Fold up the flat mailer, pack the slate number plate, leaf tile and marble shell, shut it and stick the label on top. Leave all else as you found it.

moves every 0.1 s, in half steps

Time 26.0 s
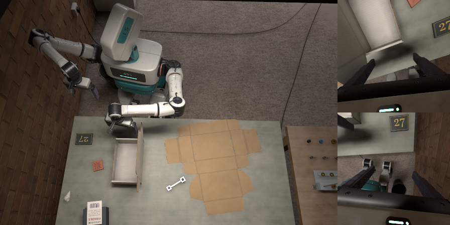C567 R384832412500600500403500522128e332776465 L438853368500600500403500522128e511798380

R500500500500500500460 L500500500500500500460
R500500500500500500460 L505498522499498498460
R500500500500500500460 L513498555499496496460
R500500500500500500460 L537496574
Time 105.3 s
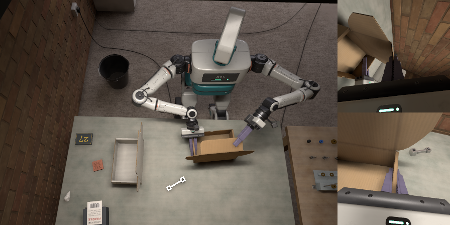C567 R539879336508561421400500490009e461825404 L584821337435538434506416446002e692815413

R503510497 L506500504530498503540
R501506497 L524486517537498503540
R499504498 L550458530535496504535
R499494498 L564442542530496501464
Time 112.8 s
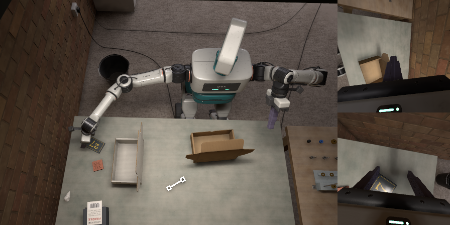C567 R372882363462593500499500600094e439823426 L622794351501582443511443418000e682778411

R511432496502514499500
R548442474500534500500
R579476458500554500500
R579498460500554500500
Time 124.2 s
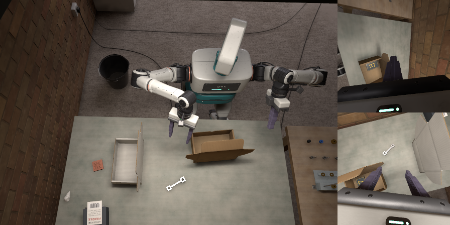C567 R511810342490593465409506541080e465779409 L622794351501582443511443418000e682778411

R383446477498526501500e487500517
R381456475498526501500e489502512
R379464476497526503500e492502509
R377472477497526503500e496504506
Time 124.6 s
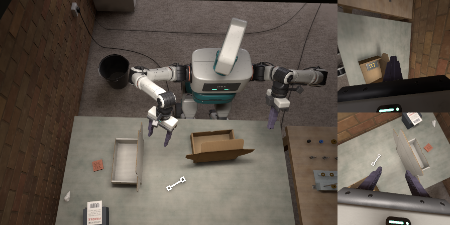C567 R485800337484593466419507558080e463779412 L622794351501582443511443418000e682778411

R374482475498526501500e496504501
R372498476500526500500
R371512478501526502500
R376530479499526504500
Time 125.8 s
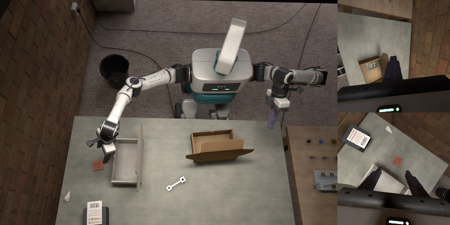C567 R415832326469593482458504591080e455797406 L622794351501582443511443418000e682778411

R438612491501516504500
R444614489503514503500e500538479
R452612488503514501500
R462596491501512502500
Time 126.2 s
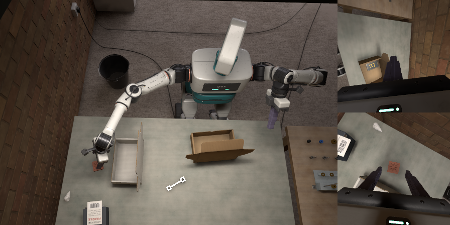C567 R402857324466593488468501595080e454806401 L622794351501582443511443418000e682778411

R470576493501508504500
R486540494501504502500
R497512497
hold
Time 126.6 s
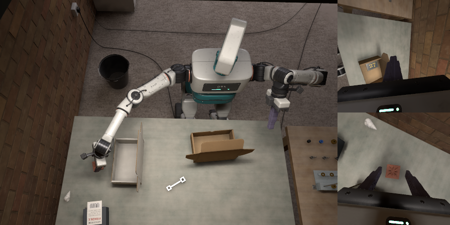C567 R398867323464593490472500596080e456811397 L622794351501582443511443418000e682778411

hold
R502532499
R504562501
R503570501
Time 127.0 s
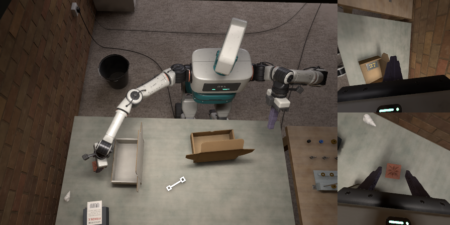C567 R399874323464593490472500596080e454814399 L622794351501582443511443418000e682778411

R502558499
R502534499
R500512500
hold
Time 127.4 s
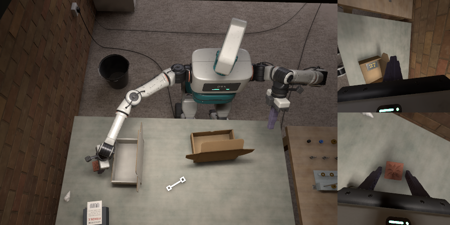C567 R399882323464593490472500596080e453817399 L622794351501582443511443418000e682778411

hold
R500500500500500500460
R500500500500500500460
R500500500500500500460
R500500500500500500460
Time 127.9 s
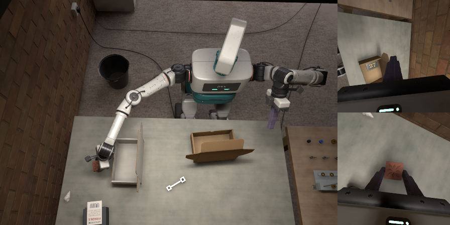C567 R399882323464593489472500596058e453817399 L622794351501582443511443418000e682778411

R500500500500500500490
R500500500500500500490
R500498500500500500490
R500488500
R500474500
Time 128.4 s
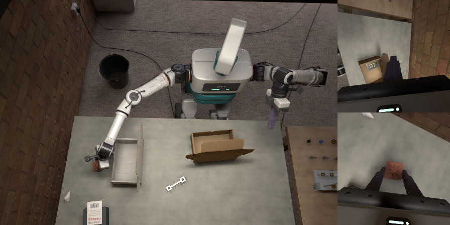C567 R399881323464593490472500596057e453816399 L622794351501582443511443418000e682778411

R500460500
R500454500
R500468500
hold
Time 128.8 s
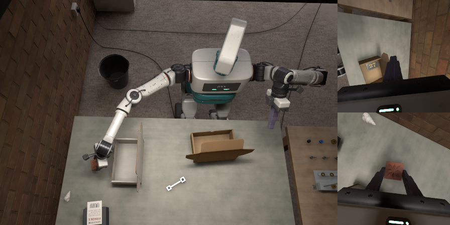C567 R399873323464593489472500596057e454813399 L622794351501582443511443418000e682778411

hold
hold
R517464501500496500500
R533426504502490499500
R545396509502486499500
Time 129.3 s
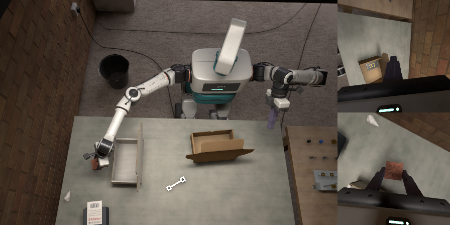C567 R402866324465593488469500595057e453810401 L622794351501582443511443418000e682778411

R552388511501484497500
R557384509501482497500
R563384507501480497500e514448510
R567386506501480497500e522446503
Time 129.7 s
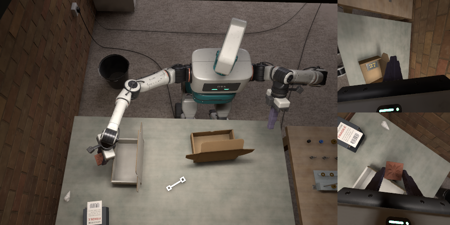C567 R415841325468593484456500590057e454800406 L622794351501582443511443418000e682778411

R569388505501478497500e525450500
R573392504501476497500e529452499
R579396504499474498500
R588402505500472500500
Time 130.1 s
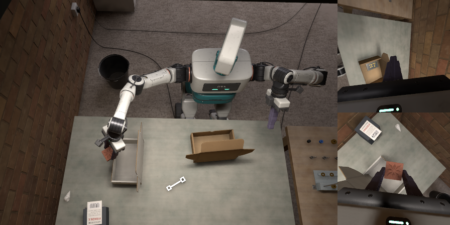C567 R431817327473594479441501580057e459789406 L622794351501582443511443418000e682778411

R595408507500470500500
R603420513500468500500
R611436517500466500500
R619458523500466500500
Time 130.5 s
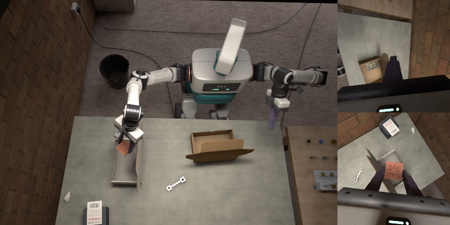C567 R453799329478594473423500564057e464781408 L622794351501582443511443418000e682778411

R626480527500466500500
R625506529502468499500e493496517
R625526529504472499500e494500513
R623544530503474497500e491508505
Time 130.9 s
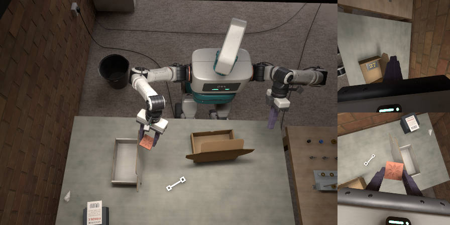C567 R480799336483594469410499544057e464780411 L622794351501582443511443418000e682778411

R620556527501476496500e489512499
R614566522501476496500e493512492
R612572521501478497500e500510485
R608578516501480496500e504512480
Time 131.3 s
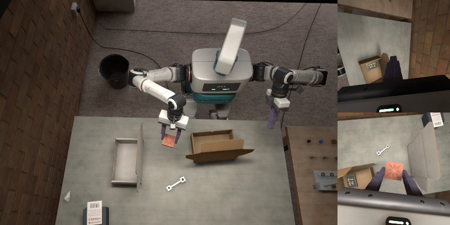C567 R505812341490594466404499527057e463782410 L622794351501582443511443418000e682777411

R607584512501480496500e511510475
R604588509501480496500e517508469
R600590504499480498500e522508464
R596592498499482498500e528510457
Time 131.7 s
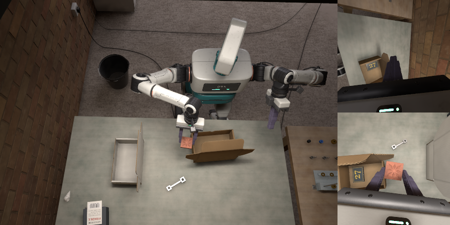C567 R527830343496594465401500512057e467783403 L622794351501582443511443418000e681778411

R595596495499482496500e537512452
R594598491499482496500e542514449
R590600486497482499500e551518444
R584602481498482501500e557524442
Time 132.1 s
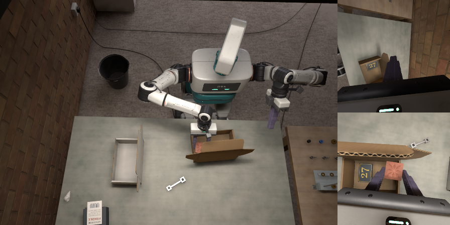C567 R547851341501593464400500499057e477785392 L622794351501582443511443418000e681778411

R575602480498484501500e556528446
R546604485497490499500
R515600493
R502582499
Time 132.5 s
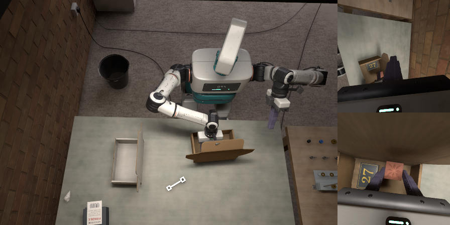C567 R558873339503593463400499491057e485793382 L622794351501582443511443418000e682778411

R500556500
R500528500
hold
hold
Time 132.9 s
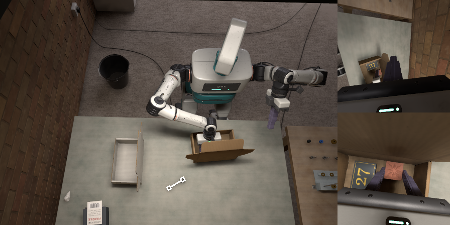C567 R558881339503593463400500491057e486796380 L622794351501582443511443418000e682778411

R500500500
R500500500500500500510
hold
R500500500
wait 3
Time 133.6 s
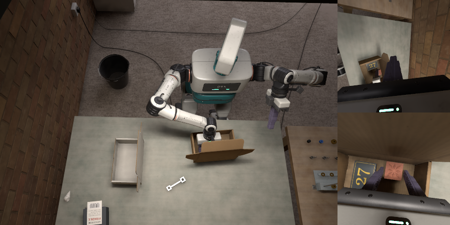C567 R558881339503593463400500491067e486796380 L622794351501582443511443418000e682778411

R500494500
R500466500
R498432501500502500500
R495408504503510497500e493460525
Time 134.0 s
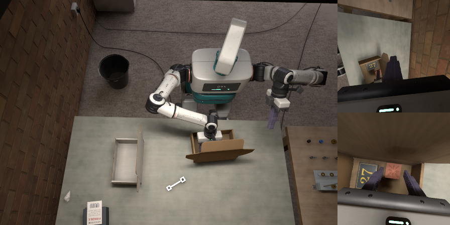C567 R557871339503593463400500492067e485793382 L622794351501582443511443418000e682778411

R487402513509520495468e491456530
R462424539516536491500
R434454563521548487500
R415474576520554485500
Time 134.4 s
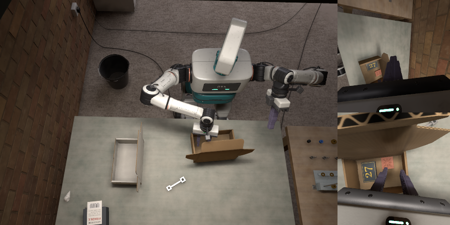C567 R547856349502596474403508521035e477787390 L622794351501582443511443418000e682778411

R407482578521556487500
R404486579522556491500e423512567
R404488581523558493500e428516569
R405486583522560495500e432522570
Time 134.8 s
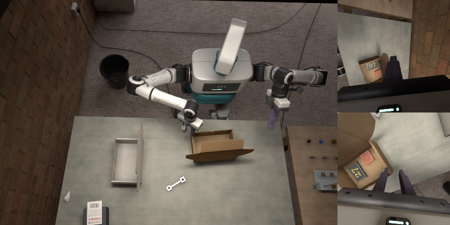C567 R527853366502599488421509561035e460790405 L622794351501582443511443418000e682778411

R409486582523560499500e442526567
R424486571519552500500e456526558
R440488555515540501500e466524545
R466494532509522501500
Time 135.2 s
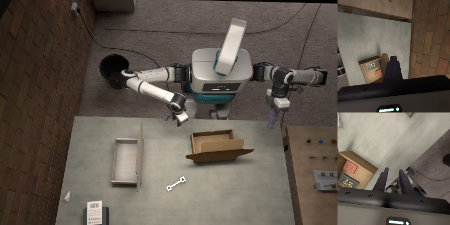C567 R512850380501600499447501585035e449796418 L622794351501582443511443418000e682778411

R487500511
hold
hold
R500500500
B499500496
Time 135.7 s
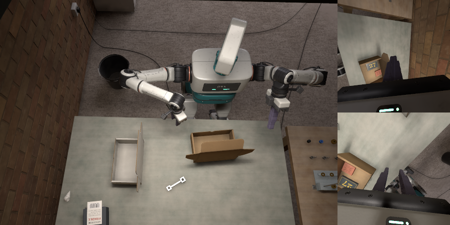C567 R511850380500600500447500585035e448797419 L622794351501582443511443418000e682778411

B498500490
B498500483
B497500476
B496500468
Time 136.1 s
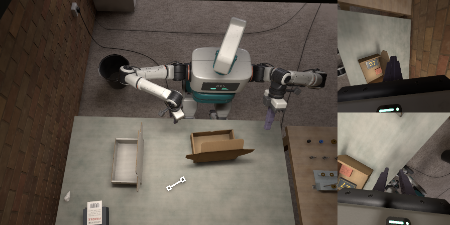C567 R509850383500600500451500587035e446796426 L618794350499582443508443418000e679778407

L498500501 B495500461
B495500455
R498500501 B494500450
B493501444
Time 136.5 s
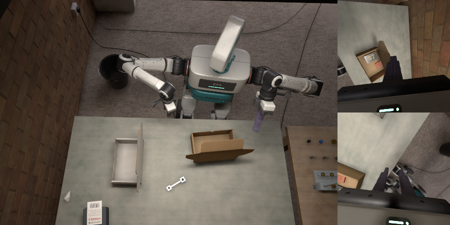C567 R500850394500600500462500592035e443797445 L604794347492582444498443418000e671777395

L498498501 B492501439
B492501434
B492500430
B491500426
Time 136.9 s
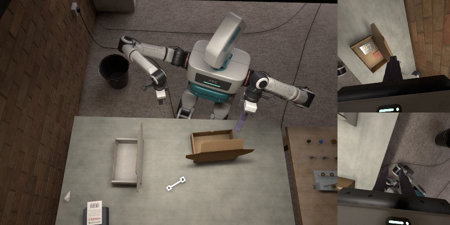C567 R489850413500600500480500598035e443797475 L582794347481582446482443419000e656777381

R501500502 B490501423
B490501420
B490501419
R498500501502502499500 B490501418
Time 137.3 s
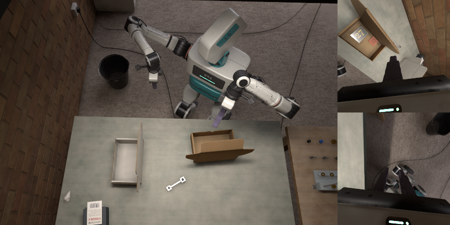C567 R481850439500600500504500600035e451797511 L556794353469582452464443426000e636777368

B490501417
L500500500 B490500416
B490500417
B490501418
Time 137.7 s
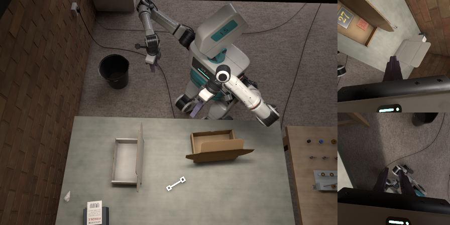C567 R479850472501600500533500594035e469797545 L526794368457582463444444439000e611777360

B490501420
B490501423
B491501426
B491500430
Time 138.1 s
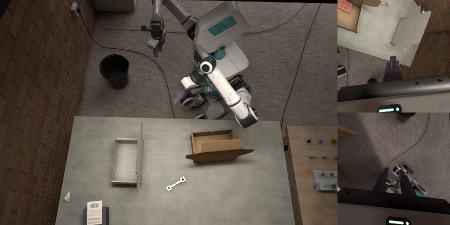C567 R485850498501600500554500584035e492797571 L507794386449582474431443454000e587777358

R499500498 B492500434
B492500438
B493501443
B494501449
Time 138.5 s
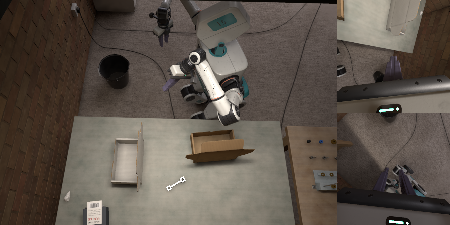C567 R493850516501600500568500574035e515797588 L495794401446582483425443467000e568777361

L501500497 B495500455
R499500498 B495500462
B496500468
B497500475
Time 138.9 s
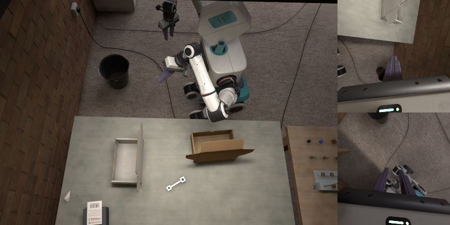C567 R502850529501600500577500563035e531797597 L488794415444582491421443478000e556777365

B498500482
R499500498500498500500 L502500499 B499500489
L501500497
B504500499
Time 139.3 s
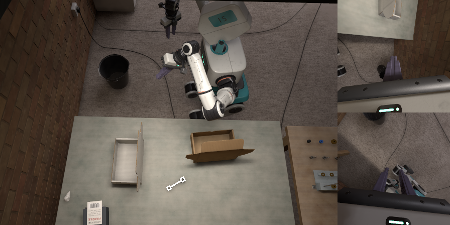C567 R505850532500600500579500561035e536796599 L487794419443582493420443481000e552777366

B511500499
B520500497
B528500496
L498502501 B535500495
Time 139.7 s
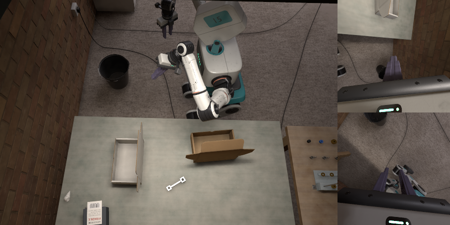C567 R497850531500600500580500560035e529796598 L479794419443582494420443481000e544778365

B542500493
B548499492
B553499492
B558500491
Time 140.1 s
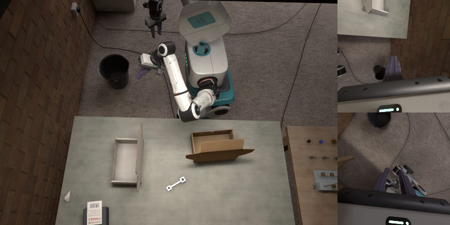C567 R478850531500600500581500559035e512796597 L457794419443582495419443483000e521778364

B562500490
B566499490
B569499490
B570499489
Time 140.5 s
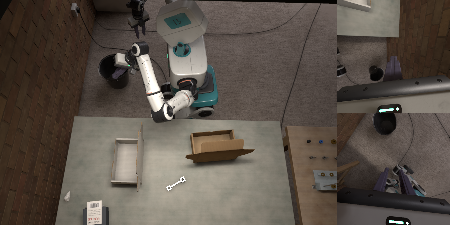C567 R451850532500600500583500556035e487796596 L427794420443582497419443486000e489778363

B570500489
B570500489
B570499489
B568499490
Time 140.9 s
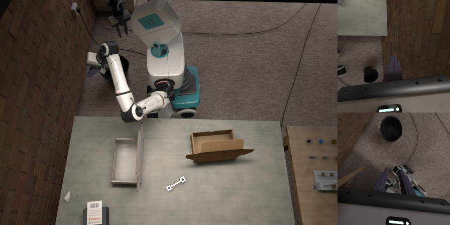C567 R423850533500600500585500553035e460796596 L394794422443582499418443488000e455778363

B566499490
B562499490
B557500491
B552500492
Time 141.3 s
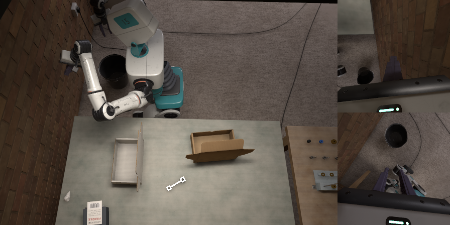C567 R397850535501600500586500551035e436796597 L365794425443582500418444491000e424778364

B547500493
B540500494
B533500495
B526500496
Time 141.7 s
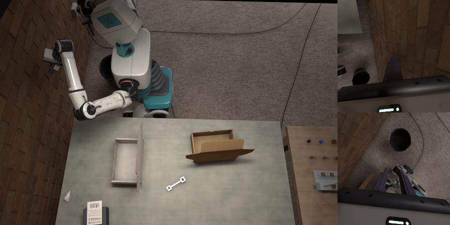C567 R380850536501600500587500549035e421796598 L346794427443582501418444492000e404778365

B519500497
B511500498
hold
hold
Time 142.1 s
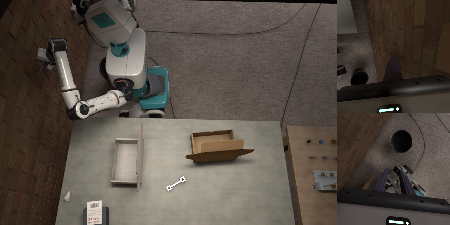C567 R375850537501600500587500549035e416796598 L340794428443582502418444493000e397778365

hold
hold
hold
hold
L494518468501504496540e519510473
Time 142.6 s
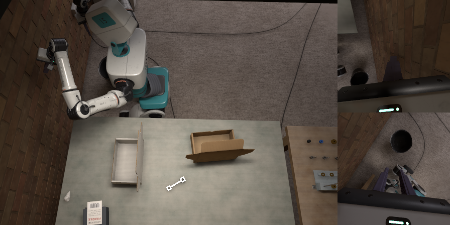C567 R375850537500600500587500549035e416796598 L341794428443582502418443493000e398778365

L487538433499508492540e526530450
L486550404500510487540e522552438
L487556393497512484540e520562439
L489556386495512485540
